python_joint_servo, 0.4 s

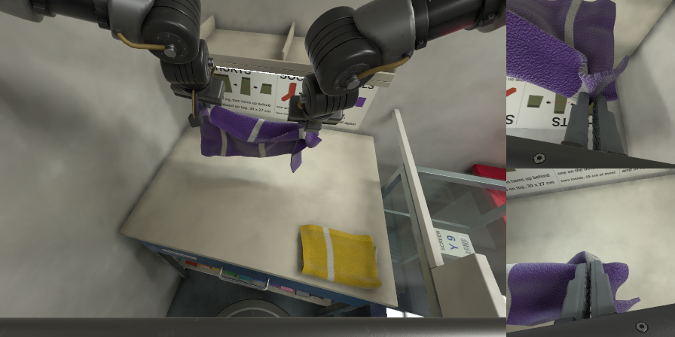R joints 122 13 -119 118 -70 -18 19, 575 -142 469, 61 -7 -79, -12 -99 0, 4. L joints 121 13 -118 104 -66 -11 -13, 629 128 488, 59 6 -81, 14 97 17, 6. Torso joints 804. Base. Head 0 52. Camera 126 0 832, 62 0 -78, 0 -100 0
right.servo_j([2.127, 0.235, -2.072, 2.062, -1.219, -0.313, 0.331])
right.gripper.move(0.004)
left.servo_j([2.115, 0.225, -2.064, 1.811, -1.145, -0.201, -0.219])
left.gripper.move(0.006)
torso.move(0.804)
base.move(0.000, 0.000, 0.000)
head.move(-0.001, 0.901)

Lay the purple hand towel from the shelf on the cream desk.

right.servo_j([2.064, 0.261, -2.128, 2.032, -1.180, -0.385, 0.300])
right.gripper.move(0.000)
left.servo_j([2.049, 0.207, -2.076, 1.713, -1.083, -0.217, -0.311])
left.gripper.move(0.008)
